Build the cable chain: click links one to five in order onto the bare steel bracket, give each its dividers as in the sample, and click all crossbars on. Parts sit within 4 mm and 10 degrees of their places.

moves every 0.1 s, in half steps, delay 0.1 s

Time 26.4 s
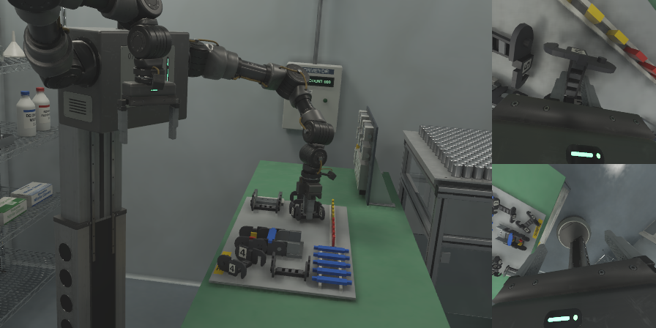C515 R447572561500600500418500442110e398489526 L562664706500600500521500402027e543555748

L479420503500506500500
L446426511500514500500
L414450517500524500500
L394474523499530502500
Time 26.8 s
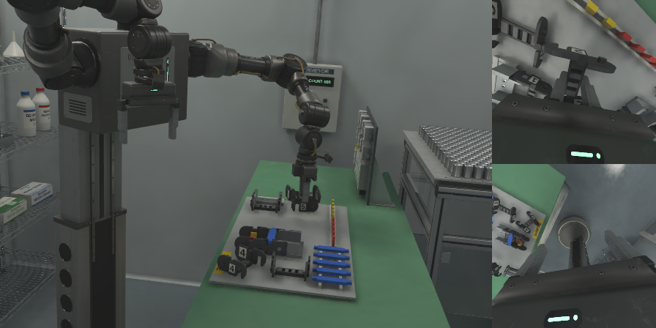C515 R447572561500600500418500442110e397489526 L555649707501600500515500401027e542546755

L386496523501532503500
L389506523501530503500
L404516518500526500500
L427528515500518500500
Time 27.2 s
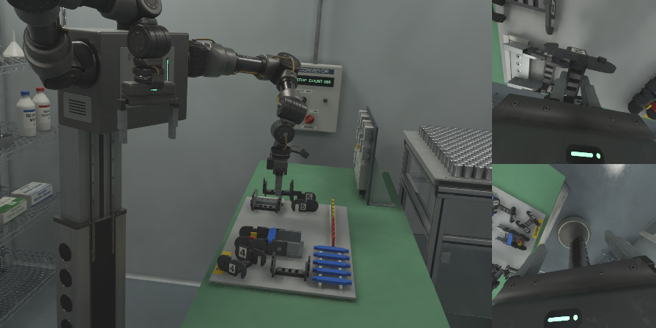C515 R447572561501600500418500442110e397489526 L533648712500600500493500400027e537546763

L453534511500512500500e498518496
L478534505e501514494
L494524501499502502500e503508492
L500512500
